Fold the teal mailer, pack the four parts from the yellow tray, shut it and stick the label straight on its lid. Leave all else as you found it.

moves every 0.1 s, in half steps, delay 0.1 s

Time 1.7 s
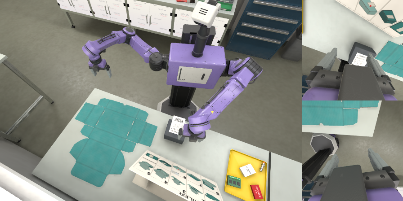C559 R412697421500600500401500514094e453670489 L544700314500600500401500514094e604633372

hold
R500494500 L500494500
R500480500e500482500 L500480500e500482500
R500462500e500462500 L500462500e500464500
R501444501e500446500 L500444500e500448500
R501434501e501438499 L501436501e500442503
R501436501e501438499 L501436501e500442503
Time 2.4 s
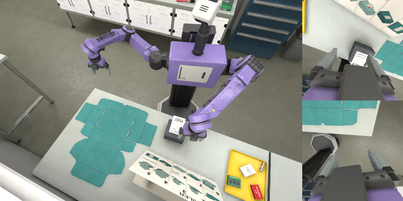C559 R412690421500600500401500514094e453663489 L544694314500600500401500514094e604626372

R500442500e500442500 L500442500e500444500
R500454500e499450501 L500452500e500446497
R500470500 Le500460497
hold
hold
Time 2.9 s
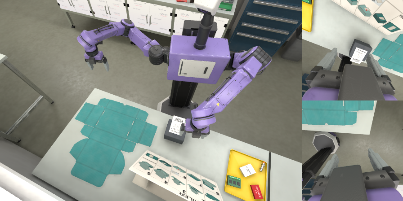C559 R412681421500600500401500514094e453654489 L544684314500600500401500514094e604617372

hold
hold
B499500498
B498500492
B495500482
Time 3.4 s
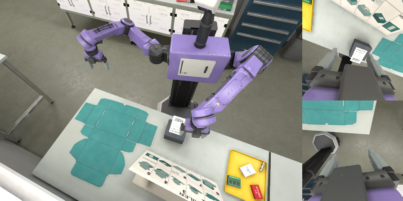C559 R412680423500600500401500515094e454654490 L543684314500600500401500515094e603616372

B492500472
R499500504 L497498503 B489500462
B487501453
B484501445
R500498503 L499498501 B482501439
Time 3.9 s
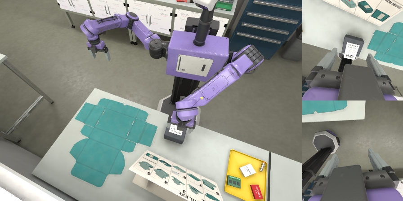C559 R412680452500600500405500530094e463654513 L524684326500600500405500530094e593616373

R502498504 L500498503 B481501433
B480501427
B478502423
R501500501 B477502420
B476502420
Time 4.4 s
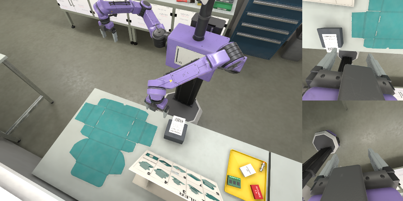C559 R421680500500600500415500552094e482654542 L498684349500600500415500552094e578616378

L501498501 B477502421
R503498500 B477502421
B478502423
B479502427
B480502431
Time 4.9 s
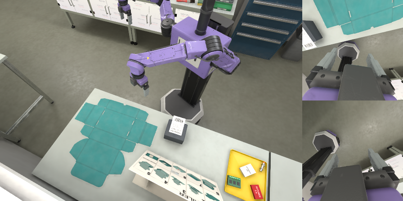C559 R450680557500600500436500577094e526654580 L475684389500600500436500577094e558616392

B481501437
R500498497 B484501445
L501500496 B486501452
B489501459
R498500496 B491501469
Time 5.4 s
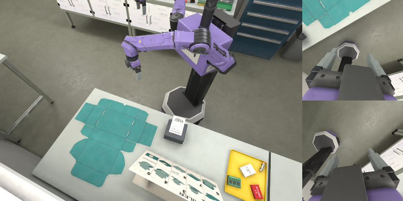C559 R477680586500600500453500588094e556654593 L468684417500600500453500588094e550616403

B494501479
R498500496 L500502497 B497500489
R496500496 L500502494 B501500494
R496500496 B508500491
B518500482
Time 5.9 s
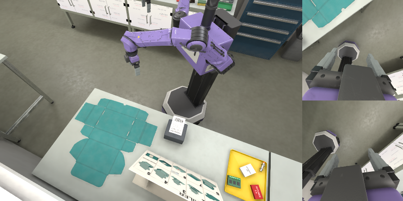C559 R483680591500600500457500590094e561654595 L466684422500600500457500590094e547616404

R497500500 B527500471
L494502500 B535499462
L496502502 B543498454
B551498448
R500500500 B557497443
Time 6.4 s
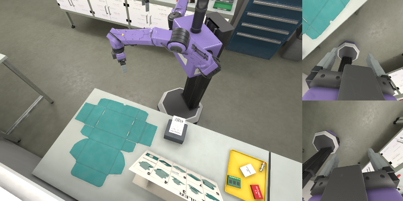C559 R481680597500600500470500595094e559654590 L441684432500600500470500595094e518616403

B562496437
R499502501 L496502502 B565496433
R500502503 B568496432
B570495431
B570495430
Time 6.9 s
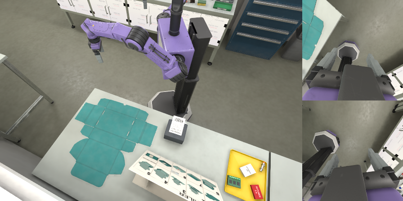C559 R480680607500600500492500600094e555654584 L405684455500600500492500600094e479616409

B569495433
B566496436
B563496440
B558496444
B552497449
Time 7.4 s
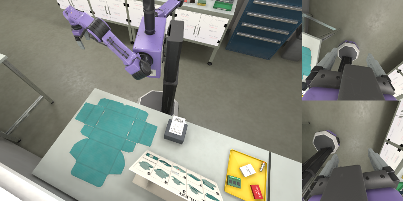C559 R481680620500600500518500598094e547654576 L368684493500600500518500598094e424616431

B545497458
R501500499 B537498465
R501498499 B528498474
L504496496 B520499483
R501498499 B511499491
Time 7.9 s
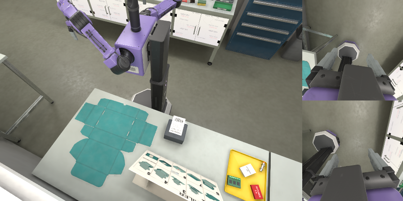C559 R483680625500600500531500595094e543654574 L355684514500600500531500595094e402616445

L502498494 B503499499
B499499505
B499499512
B500499519
B500499527
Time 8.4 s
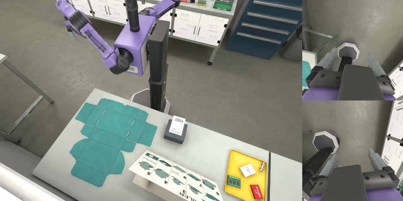C559 R477680625500600500527500596094e539654576 L353684509500600500527500596094e402616442

R496500499 L496502499 B500499534
R497498497 B500499541
L501498496 B500499547
B500499553
B500499558
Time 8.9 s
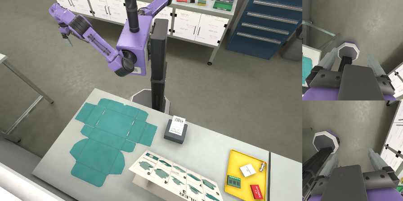C559 R452680623500600500512500599094e521654584 L349684488500600500512500599094e408616430

L499500499 B500499564
R499500499 B500499568
B501499572
B501499575
R499500499 B501499579
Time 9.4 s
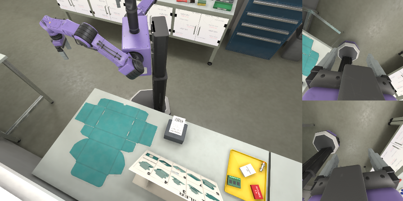C559 R418680612500600500489500599094e497654590 L348684457500600500489500599094e417616416

L500500497 B500499582
B500499583
B501499584
B501499584
B501499585
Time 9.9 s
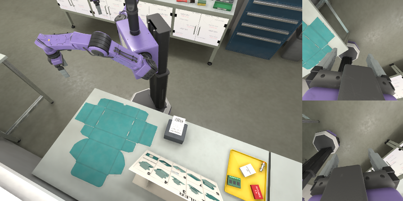C559 R373680582500600500456500590094e452654587 L360684413500600500456500590094e441616396

B501499584
B501499583
B501498581
B501498579
B501498576
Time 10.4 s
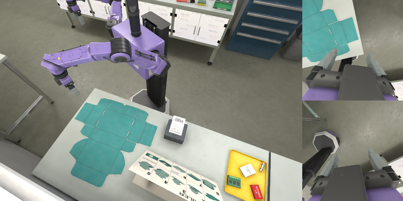C559 R344680544500600500431500572094e418654573 L383684379500600500431500572094e466616388

B501498572
B501498567
B501498562
L500500503 B502498558
B502498552
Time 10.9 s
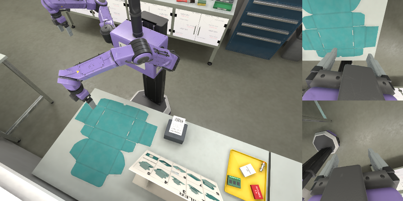C559 R331680511500600500416500554094e398654558 L407684359500600500416500554094e483616387

L499500501 B501498547
R501500501 B501498541
B502498534
B501498527
R499500501 L497500500 B501498521
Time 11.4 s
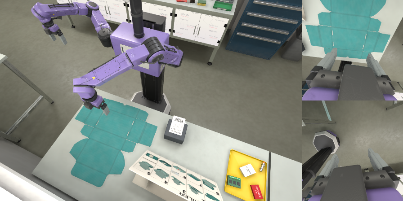C559 R327680486500600500408500540094e383654541 L426684348500600500408500540094e499616388

B501498513
R499498504
R500500503 L499500501
hold
hold
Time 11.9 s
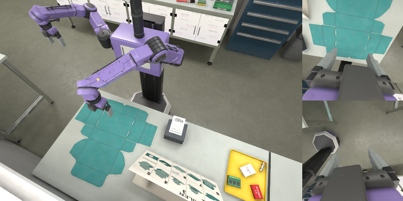C559 R326680482500600500407500537094e382654538 L428684347500600500407500537094e500616389

hold
B500500500
L504502498
L514512499503500497500
L532526497507498495500e523506477
L554544497511496491500e540512461
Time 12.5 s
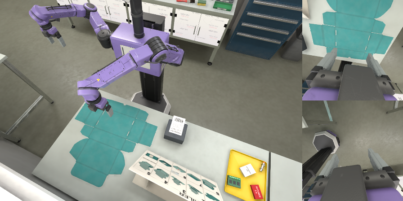C559 R326680482500600500407500537094e382654538 L430686347501600501407501537094e501616388

L575560500515496489500e559520445
L594574503516498488500e574528435
L607584512518500486500e591538428
L616588520518502486500e605550424
L621590527515502489500e618562428
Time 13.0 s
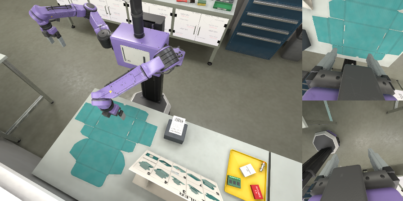C559 R326680482500600500407500537094e382654538 L448700348509599512407504536094e516622375

L622588531511504494500e628574434
L618582535507506498500e636582447
L613572536501506501500e639588460
L603562535496504504500e640590477
L594552530491500510500e634590493
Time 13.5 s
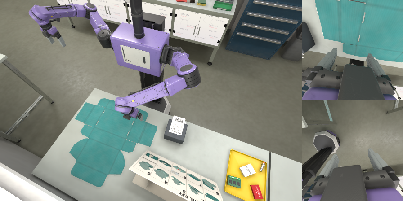C559 R326680482500600500407500537094e382654538 L472717355511598516408504540094e544638364

L584542526487498512500e624584508
L574532522484496512500e616576520
L562524518482494511500e599564527
L552516514484494509500e581552529
L540510509485494508500e565536529
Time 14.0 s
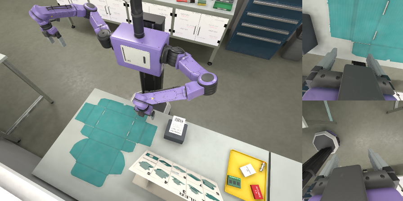C559 R326680482500600500407500537094e382654538 L486723359503600505407501537094e566653368

L529506507489494506500e544524523
L517502502e525514514
Le513512506
L503500500
hold
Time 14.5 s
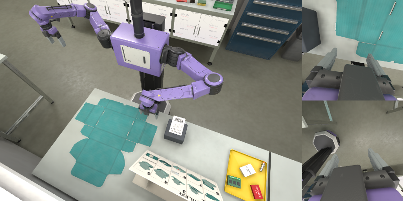C559 R326680482500600500407500537094e382654538 L490724360500600500406500534094e573657371

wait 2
R501500499
R501508487499500499500
R501522469498502496500
R503540439497502492500e462520480
R509558409495502490500e446528468
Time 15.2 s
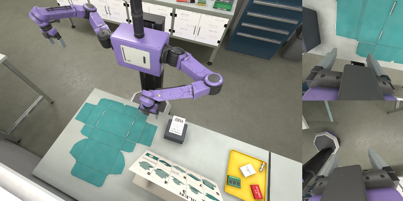C559 R326683478502600499408502538094e379655537 L490724360500600500406500534094e573657371

R519572376495502488500e428538452
R533582348495502488500e415546436
R552586324496502486500e407542418
R575586307498502487500e405540402
R599582301498500490500e407534385
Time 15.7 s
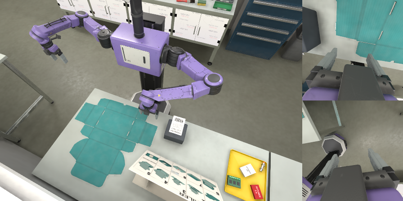C559 R333699448511599497409512539094e363663524 L490724360500600500406500534094e573657371

R621576303500498494500e413526372
R642568313501496499500
R654562332502496504500
R660556356502496507500e451492353 Le499500501
R656552382501496511500e467484359
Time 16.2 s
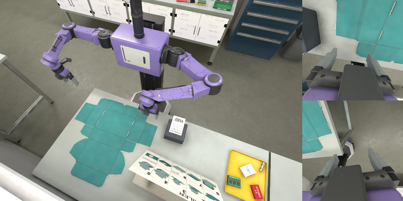C559 R361714412512599500408512538094e347666496 L490724360500600500406500534094e573657371

R643544408499496513500e482472366
R628540434499496513500e493468381
R608536454499496513500e500464401
R586530469498496511500e506466417
R563524481499496510500e506474439
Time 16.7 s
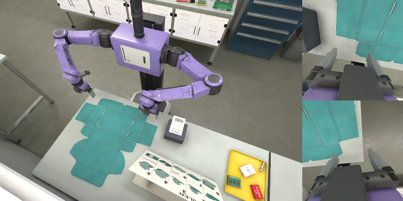C559 R385722398503600501407503536094e345660472 L490724360500600500406500534094e572657371

R542516489499498507500e505480461
hold
hold
hold
hold
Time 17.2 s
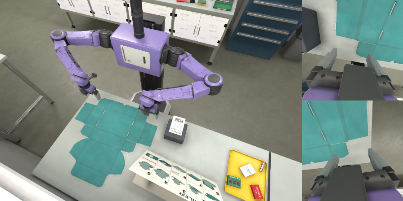C559 R391724396500600500406500535094e346657466 L490724360500600500406500534094e573657371

R501512499500500500460 L500512500499500499460
R503524500500500500460 L499524501499500499460
R504542498500500500460 L496542502500500500460
R504552498500500500460 L496552502500500500460
R504558498500500500460 L496558502500500500460
R506558500500500500477 L496558502500500500480
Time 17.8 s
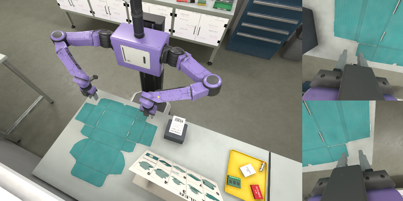C559 R391731396500600500406500535013e346659464 L490731360500600500406500534009e571659369

R506550500 L496550502
R503540500 L497540500
R501528499e500518494 L499530501
R500522500e500516497 L499522501
R500514500 L500514500
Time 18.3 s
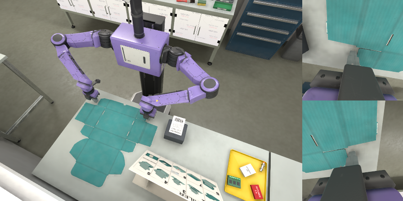C559 R392739396500600501406500535000e346662462 L489739360500600500406500534000e569662368

hold
hold
R499508501500500500500
L500508500500500500500
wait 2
R503504500 L496506502
R507502498 L493502502
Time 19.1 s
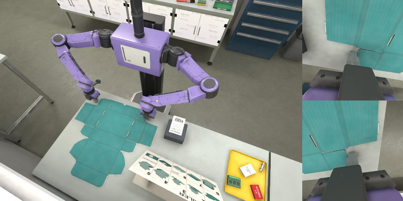C559 R392740396500600500406500535000e346663463 L489740360500600500406500534000e569662368

R511502496 L489502504
R512502495 L486502504
R511502494 L486502504
R510502495
hold
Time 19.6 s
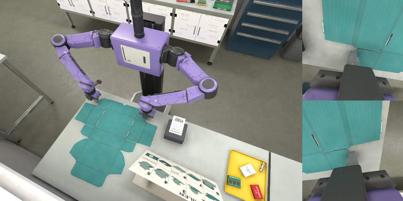C559 R394740395500600500406499535000e347662461 L487740361500600500406501535000e567662367

R503502497 L494502500
R494502500 L486502504
R486502504 L476502509
R476502509 L468502512
R474500509 L464500513e477504487
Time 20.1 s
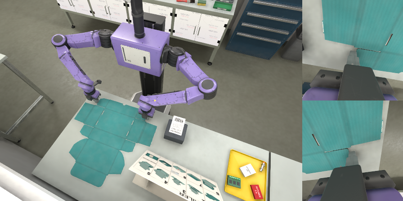C559 R392740396499600500406499535000e346662462 L486740361501600500406501534000e565661366

R478496507 L469494510
R489488504 L479488506
R500478500 L489478504
R507468498 L492470503
R513462498 L489464506
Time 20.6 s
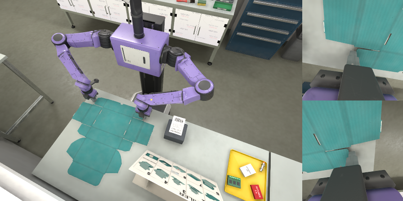C559 R389737397499600500406499535000e346662465 L482737362501600500406501534000e562660365

R515460495 L485460508
R519458493 L479456508
R526456491 L474456509
R535458488 L467458511
R539462486 L461462514e471484490
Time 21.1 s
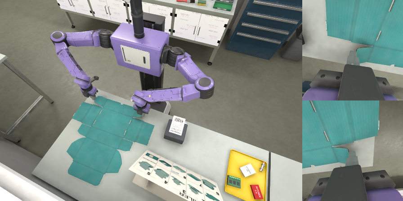C559 R393728396499600500406499535000e347658463 L479729364501600500406501534000e560655364

R546466482e509484465 L454466516
R551472481 L449470519
R557480478 L442480521
R561488477 L438488522
R562500475 L436498524
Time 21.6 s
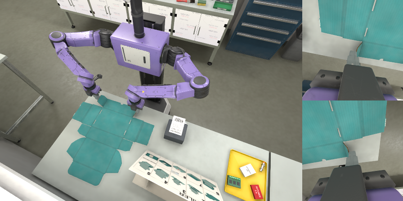C559 R403723392499600500406499535000e349654455 L469723368501600500406501534000e551651362

R562504475e522492442 L438506522e437498487
R560514478e522500445 L442514523e438506488
R557524481 L446524522e440512489
R550536483 L452536518e447520490
R540544485 L458544514
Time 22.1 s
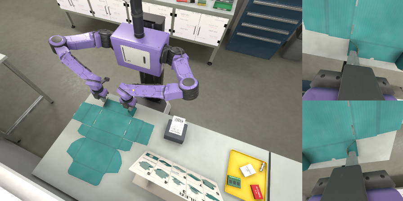C559 R414726388499600500406499535000e354653443 L457726372501600500406501534000e538652359

R528548490 L472548510
R515550495 L483550507
R504550498 L496550502
R497548500 L503548500e496530496
R496534502 L504534498
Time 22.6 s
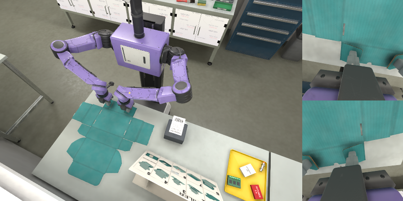C559 R417736386500600500406500535000e356657439 L454736373500600500406500534000e533657358

hold
hold
R497502503 L503502500
R493486505e494500510 L507486498
R486468504 L514468494
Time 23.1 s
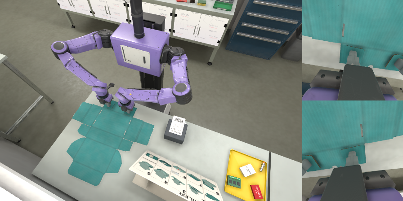C559 R417737387500600500406500535000e356658439 L454737373500600500406500534000e533658358

R470450500 L524450482
R453442493 L533440465e547476507
R428448479 L542448438
R407462463 L547462411
R393482445e485508529 L544482390
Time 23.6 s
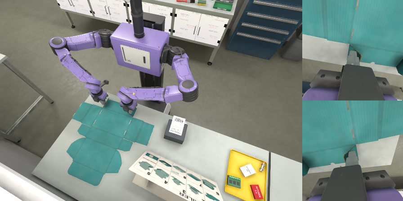C559 R406727384500600500406500535000e353655446 L461727364500600500406500535000e543654359

R391498433e492516512 L539498377
R396508421e502520489 L528508372
R403514414e510518474 L518514369
R409516406e517520459 L508518368
R412520403e525520447 L502518368
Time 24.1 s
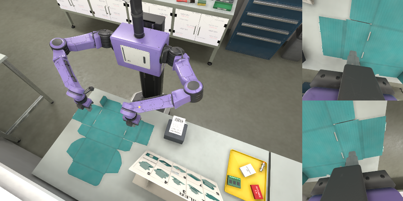C559 R386728369500600501406500535000e353658444 L466728339500600501406500534000e546658360

R413520399e532524440 L500520367
R417520400e539524435 L499522371
R431528415e538530442 L499530392
R448538435 L498538418
R471542461 L496542451
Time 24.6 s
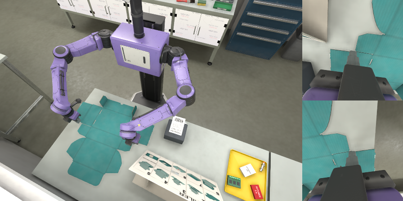C559 R370733350500600501406500535000e360664432 L466734315500600501406500534000e537663358

R487542478 L494540476
R497536492 L495534493
R501526496 L499526499
R501516499 L500516500
hold
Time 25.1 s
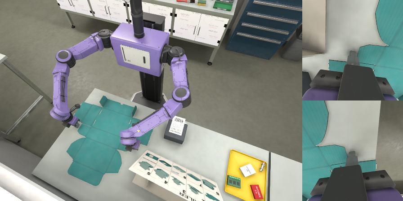C559 R369740348500600500406500535000e362667429 L466740312500600500406500534000e534666358

hold
hold
R504504496 L494504500
R505502491 L489502501
R509502490 L486502501e489508501
R511502491 L485502502
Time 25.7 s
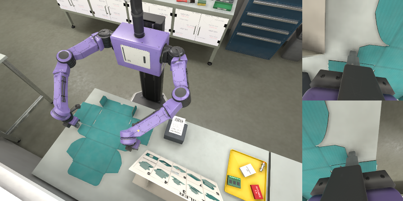C559 R369740347500600500406500535000e363667429 L465740312500600500406500534000e533667358

R509502492 L487502502
R510502495 L490502502
hold
R505500497 L496500502
R505494497 L496494502
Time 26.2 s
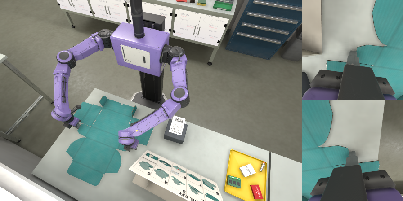C559 R370740346499600500406499535000e364667428 L464740312501600500406501534000e532667358

R505488497 L496488502
R505478497 L493478502
R510470498 L492470503
R513464498 L489462506
R517460496500498497500e501486499 L485460508
